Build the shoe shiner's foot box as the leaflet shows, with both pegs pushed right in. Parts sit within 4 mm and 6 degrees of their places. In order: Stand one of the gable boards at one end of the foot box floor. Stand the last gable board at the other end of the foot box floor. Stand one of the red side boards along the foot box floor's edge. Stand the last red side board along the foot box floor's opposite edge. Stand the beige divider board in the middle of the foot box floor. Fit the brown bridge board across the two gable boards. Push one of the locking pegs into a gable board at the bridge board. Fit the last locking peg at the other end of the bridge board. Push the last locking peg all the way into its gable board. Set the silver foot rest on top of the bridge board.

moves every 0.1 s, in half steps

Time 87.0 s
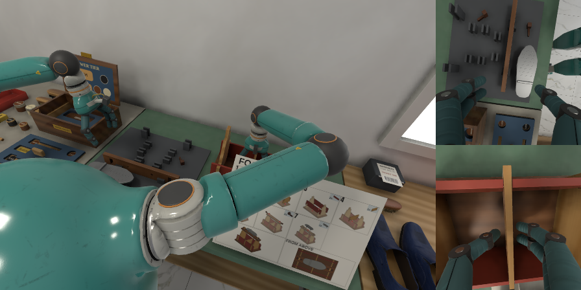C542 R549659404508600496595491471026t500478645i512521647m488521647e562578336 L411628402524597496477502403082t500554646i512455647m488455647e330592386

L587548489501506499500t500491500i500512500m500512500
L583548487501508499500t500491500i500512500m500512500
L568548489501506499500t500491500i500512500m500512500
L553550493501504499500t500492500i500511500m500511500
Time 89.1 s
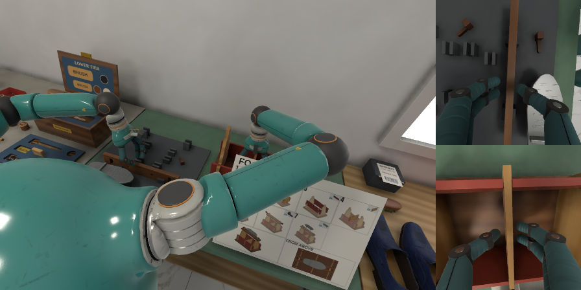C542 R549659404508600496595491471026t500478645i512521647m488521647e563578336 L435657399525597495469503405027t500523646i512478646m488478646e348609392

L500536500
L500528500
L500516500
hold
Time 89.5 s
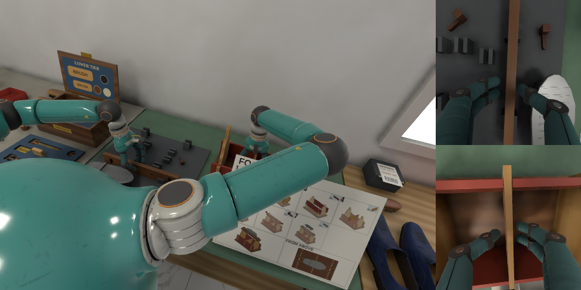C542 R549659404508600496595491471026t500478645i512521647m488521647e563578336 L435663399524597495469503405027t500523646i512478646m488478646e348612392

hold
Lt500496500i500504500m500504500
Lt500495500i500505500m500505500
Lt500495500
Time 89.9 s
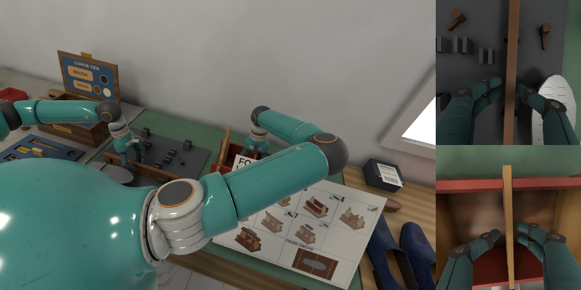C542 R549659404508600496595491471026t500478645i512521647m488521647e563578336 L435663399524597495469503405022t500520646i512481647m488481647e348612392

Lt500495500i500505500m500505500
Lt500499500i500505500m500505500
Li500505500m500505500
Li500505500m500505500
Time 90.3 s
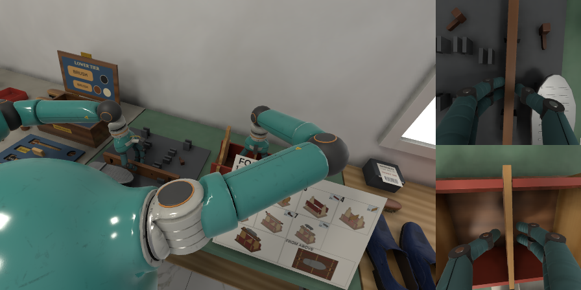C542 R549659404508600496595491471026t500478645i512521647m488521647e563578336 L435663399524597495469503405014t500518646i512487647m488487647e348612392

Li500505500m500505500
Li500502500m500505500
Lt500493497i500504498m500504498
Lt500480491i500512494m500512494
Lt500470484i500520489m500519489
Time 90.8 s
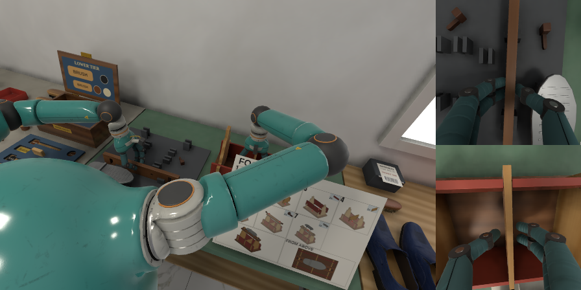C542 R549659404508600496595491471026t500478645i512521647m488521647e563578336 L435663399524597495469503405010t500516645i512490646m488490646e348612392

Lt500469483i500522488m500522488
Lt500471484
Li500522489
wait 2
R500478500 L500476500
R500454500t500496500i500504500m500504500 L501452501
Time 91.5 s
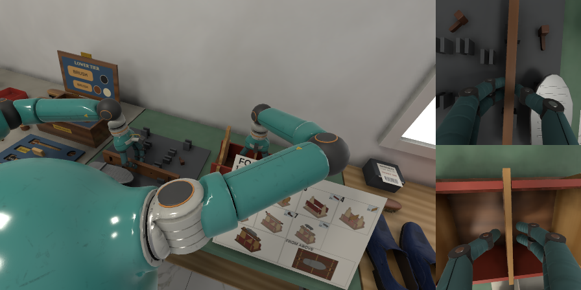C542 R549657404508600496595491471026t500478645i512521647m488521647e563577336 L435662399524597495469503405009t500516645i512490646m488490646e348611392

R500436500t500487500i500513500m500512500e501476489 L508436500506504495500
R499428499500498503500t500480500i500520500m500520500e501472489 L520430501513508491500
R493422495497488508500t500477500i500524500m500524500 L530440503520510487500
R486420491495478515500 L538454506525512483500
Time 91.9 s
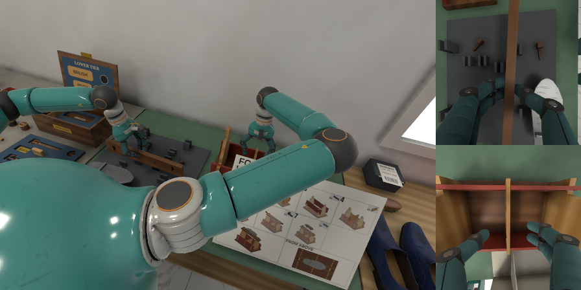C542 R548639403504600496597495477070t500456646i512543647m488543647e563572333 L440647400532595505464517408009t500516645i512490646m488490646e349604393

R478432488495472518500 L541466506528514480500
R469440490496470520500 L542466505529514482500
R456444494495470521500 L541466503529514482500
R445444496495470521500 L539468505528516480500
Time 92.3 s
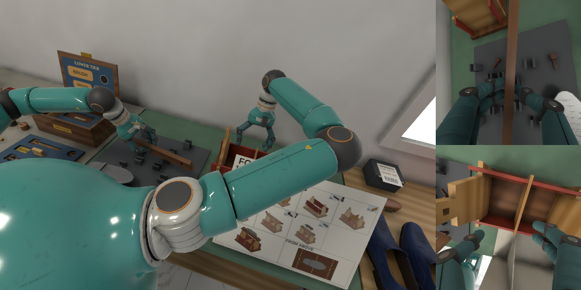C542 R540626401490599492599510499081t500451646i512549647m488549647e562569331 L450639402546586521458541419009t500516645i512490646m488490646e350604394

R435442500495468521500 L539468505528516480500
R429440502496468520500 L539468505528514480500
R425442504495470521500e480484532 L541468506528514480500
R423444505495470521500 L541470506528514483500
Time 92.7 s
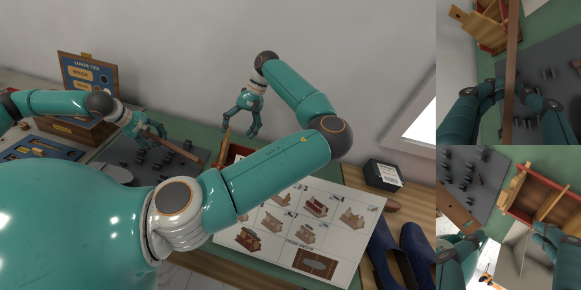C542 R524613401477596485594526522081t500450646i512549647m488549647e559567337 L459632403560573531457563435009t500516645i512490646m488490646e352605394

R425452509495470521500 L538470506528514483500
R424460512495470521500 L538470506528514480500
R426470516496470520500 L535472506526512481500
R430482521496470520500 L534474504523512484500
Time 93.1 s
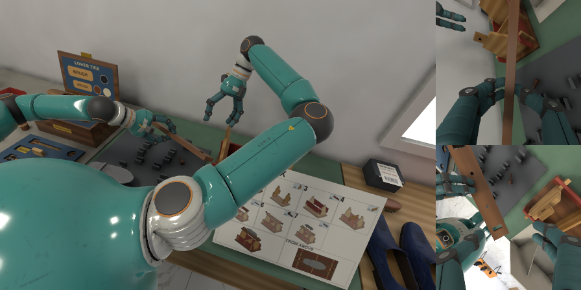C542 R507604403468591475582540542081t500450646i512549647m488549647e553566347 L468626405572558538461580454009t500516645i512490646m488490646e354608394

R432496527495470521500 L528480504519510488500
R434510528495470521500 L521484505515508489500
R435526521496472517500e462514548 L514488503510506491500
R441538513497478514500e470518538 L508492500507504493500
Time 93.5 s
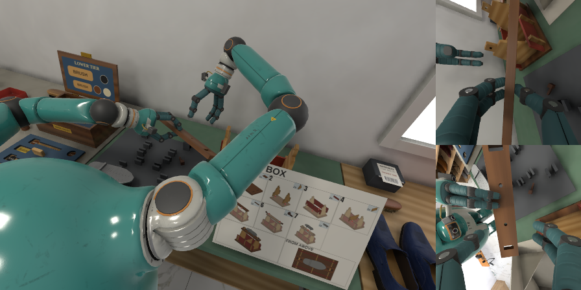C542 R492608408462585464564552556081t500450646i512549647m488549647e545569359 L472623406578548539464586464009t500516645i512490646m488490646e355610394

R455540498498488510500 L504496499
R472542487
R484534485501500501500
R491524490
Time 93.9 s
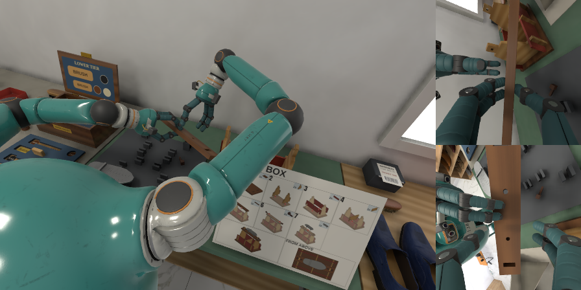C542 R486616406461584462560554558081t500450646i512549647m488549647e544573361 L473622406579547539465587466009t500516645i512490646m488490646e355610394

R495510494
hold
Lt500472485i500523488m500523488
hold
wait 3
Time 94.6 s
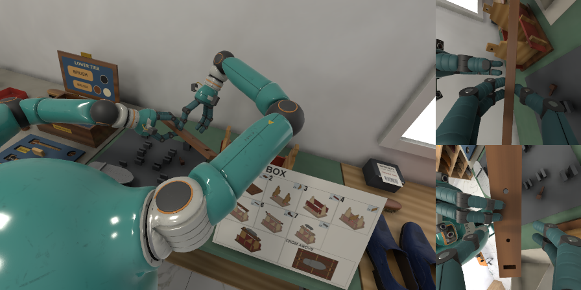C542 R486616405461584463561554558081t500450646i512549647m488549647e545573361 L473622406579547539465587465009t500516645i512490646m488490646e355610394

R493514493499498501500t500505500i500495500m500496500 L500498500
R487526485496498501500
R485530484496498501500m500496500
R488526487t500501500m500499500
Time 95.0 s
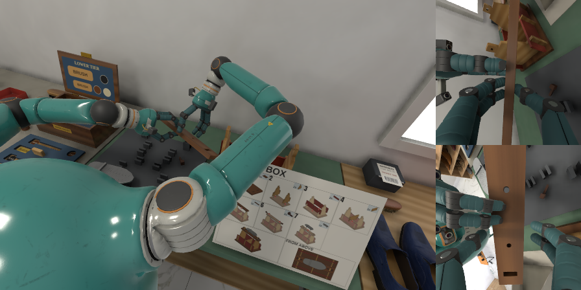C542 R484621403460583460559556558073t500455646i512545647m488546647e545575361 L473622406579548539465587465009t500516645i512490646m488490646e355610394

R492516491t500511499i500491499m500491499
Rt500499500i500498500m500498500
R500500500t500499500i500501500
Rt500504500i500496500m500496500
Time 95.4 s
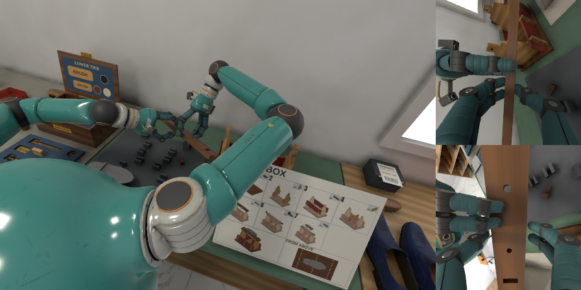C542 R483623402460583460559556558068t500457645i512541647m488542647e545576361 L473622406579547539465587465009t500516645i512490646m488490646e355610394

Rt500505500i500495500
Rt500505500
Rt500505500i500495500m500495500
Rt500505500i500495500m500495500
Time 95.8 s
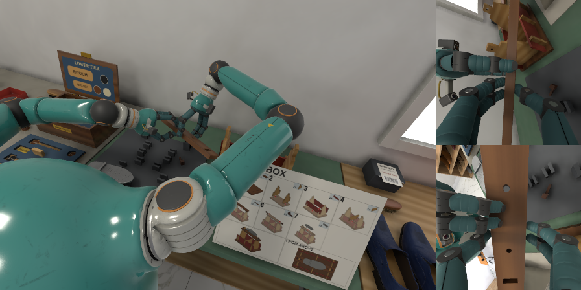C542 R483623402460583460559556558056t500463645i512536647m488537647e545576361 L473622406579547539465587465009t500516645i512490646m488490646e355610394

Rt500505500i500495500m500495500
Rt500501500i500499500m500499500
Rt500512497i500491498m500491498
Rt500525493i500481496m500482496
Rt500533488i500474493m500475493
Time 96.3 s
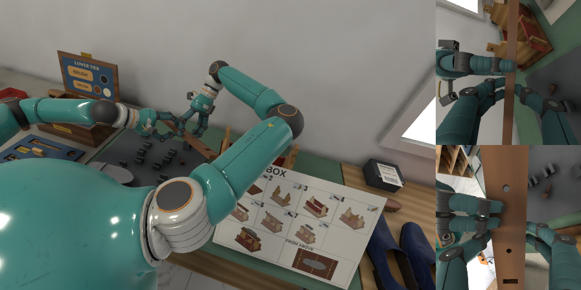C542 R483623402460583460559556558050t500466645i512534646m488534646e545576361 L473622406579547539465587465009t500516645i512490646m488490646e355610394

hold
Rt500533488i500473493m500474493
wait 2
Lt500485494i500512495m500512495
Lt500501500i500501500m500501500
Lt500501500i500499500m500499500
Lt500502500i500497500m500497500
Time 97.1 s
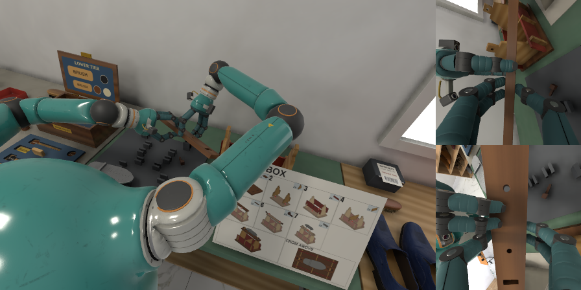C542 R483623402461583460559556558050t500467645i512534646m488534646e545576361 L473622406579547539465587465012t500518645i512489647m488489647e355610394

Lt500502499i500496499m500496499
Lt500507500i500490500m500489500
Lt500509500i500490500m500489500
Lt500505500
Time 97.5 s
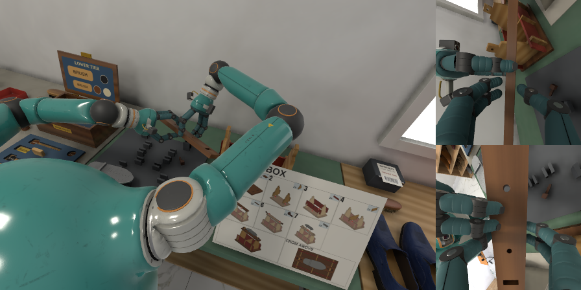C542 R483623402460583460559556558050t500467645i512534646m488534646e545576361 L473622406579547539465587465027t500524645i512480646m488480646e355610394

Lt500501500i500496500
hold
L490496495
L472486487
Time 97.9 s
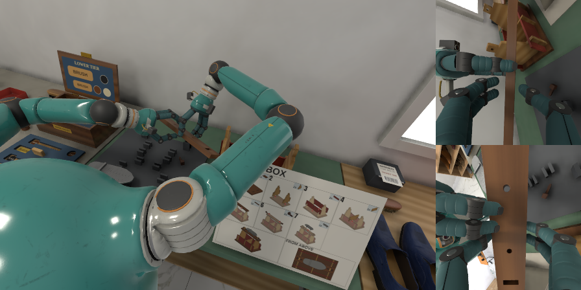C542 R483623402460583460559556558050t500467645i512534646m488534646e545576361 L473622405579547539465587465032t500526645i512477646m488476646e354610394

L457474480
L447468475
R510492499503498500500 L434466481500496500500
R530480497509494498500 L418464493500490500500
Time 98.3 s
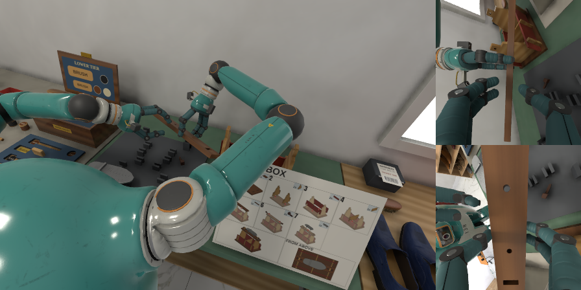C542 R484623402461583460559556558050t500467645i512534646m488534646e546576360 L460615401578547540465587465032t500525645i512476646m488476646e344605392

R550464495517488495500 L407466511500486500500
R568452492523482493500 L404472525500482500500
R585448493527480491500e531466450 L404476534499480501500
R595454495527480491500e531470445 L403476536499480501500e414454441
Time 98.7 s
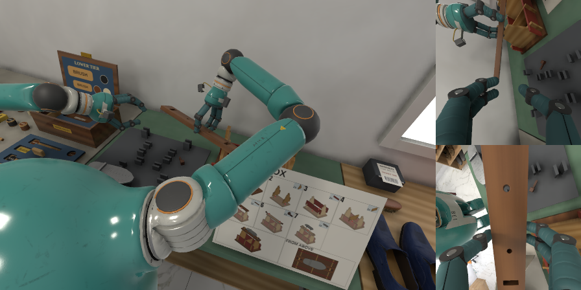C542 R498614401469590471554542573050t500467645i512534647m488534646e552570352 L439609405573548550470587461032t500525645i512476646m488476646e325598383

R601466498526480493500 L404474534501480501500e417450432
R605480499524480491500 L401474531501480501500
R607492502522482491500 L400476529500480500500
R609498504520484492500 L401476528500480500500
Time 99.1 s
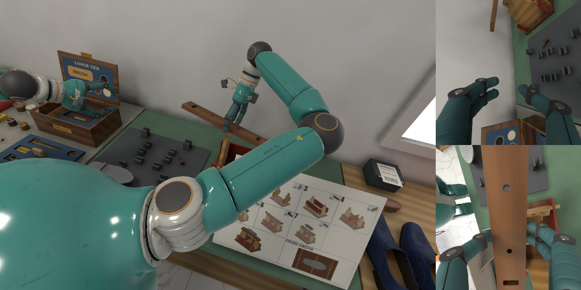C542 R521609401478596484544524586050t500467645i512534647m488534646e558568340 L418603412564547560476587457032t500525645i512476646m488476646e307587366

R606494504520486492500 L401476528500480500500
R605482502520486492500 L401474528500478500500
R599474499519486494500 L405474527500478500500
R591472499517486495500 L414478524500478500500
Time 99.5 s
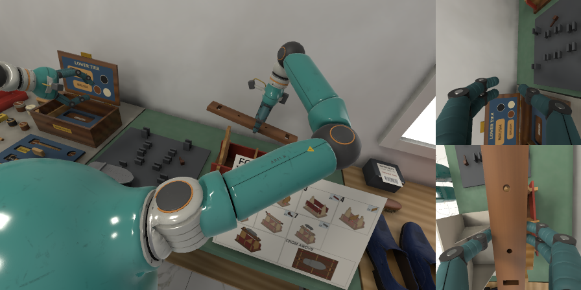C542 R544606402483598497535509593050t500467645i512534647m488534646e562568331 L396598418554547570484587454032t500525645i512476646m488476646e298573344

R571488498514488495500 L425482522500480500500
R545516499509492495500 L440484520500482500500
R521530500 L454490515501486501500
R507530499501500499500 L468494510500490500500
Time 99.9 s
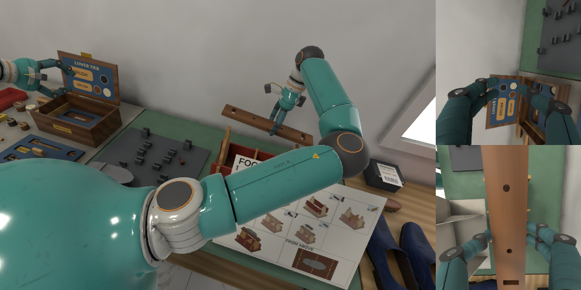C542 R556608402486599503530501596050t500467645i512534647m488534646e564569327 L382594422544547576490587452032t500525645i512476646m488476646e298564332

R500518500 L481496506500494500500
L493498501
R500500500
L500500500
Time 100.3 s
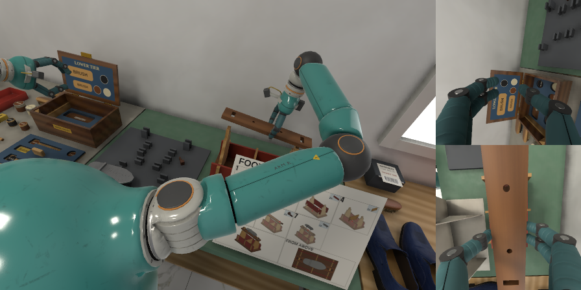C542 R556610402486599504530501595050t500467645i512534647m488534646e564569326 L380594423542547578491587452032t500525645i512476646m488476646e298563331

hold
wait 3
R497502497501498504500
R496506496501498507500
R497508497501500507500
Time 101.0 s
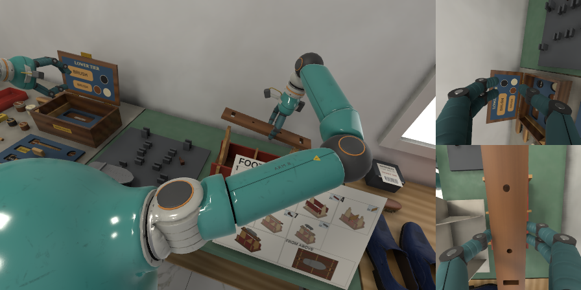C542 R555611401483599504529501596050t500467645i512534647m488534646e564570325 L380594423542547578491587452032t500525645i512476646m488476646e298563331

R499510499
R500508500
R499506499501500501500
R497504500
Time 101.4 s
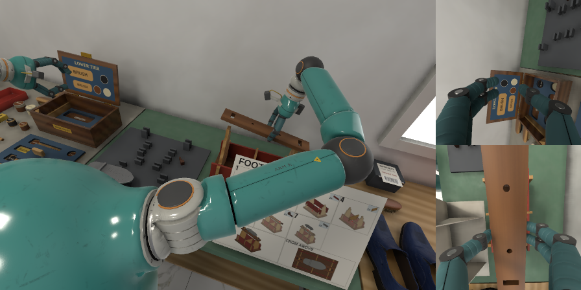C542 R555613401481598505529501596050t500467645i512534647m488534646e565570324 L380594423542547578491587452032t500525645i512476646m488476646e298563331

R496502501e499494501
R494502503e499496501
R491500502e499496501
R493504501499500499500
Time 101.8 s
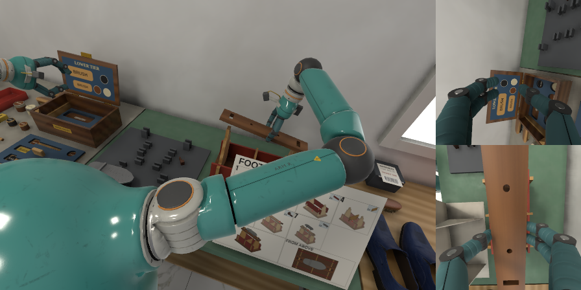C542 R554614402481598505529501596050t500467645i512534647m488534646e565569324 L380594423542547577491587452032t500525645i512476646m488476646e298563331

R494504503499500496500
R499512501497500494500
R501514499498500491500
R506516497498500491500
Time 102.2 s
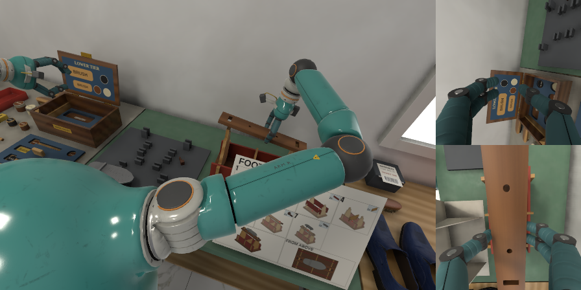C542 R554616402486599503529501596050t500467645i512534647m488534646e564569325 L380594423542547578491587452032t500525645i512476646m488476646e298563331

R506514497499500493500
R504510499499500496500
R501504499
hold
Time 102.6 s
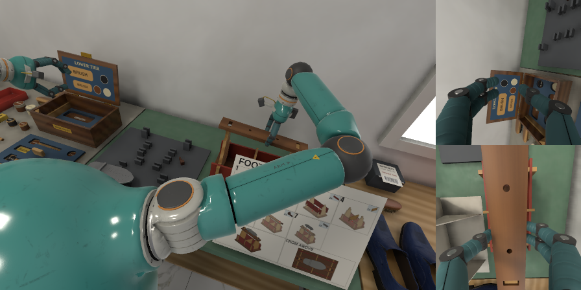C542 R555619402490599502529501596050t500467645i512534647m488534646e565570325 L380594423542547578491587452032t500525645i512476646m488476646e298563331

hold
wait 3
R500502500500500497500
R499504501
hold
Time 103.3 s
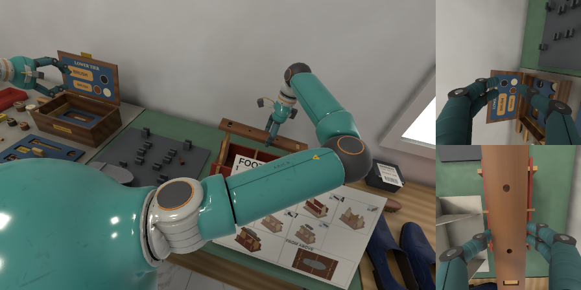C542 R554619402491600502529500596050t500467645i512534647m488534646e564570325 L380594423542547578491587452032t500525645i512476646m488476646e298563331

R497502503
R496500501
R494500503
R494500503
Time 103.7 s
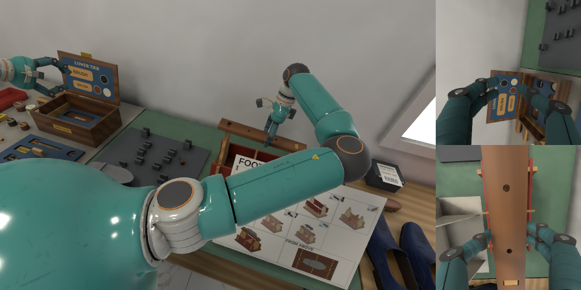C542 R554620402491600502529501596050t500467645i512534647m488534646e564570326 L380594423542547578491587452032t500525645i512476646m488476646e298563331

R496500501499500499500
R501498499
R506498497
R507500496
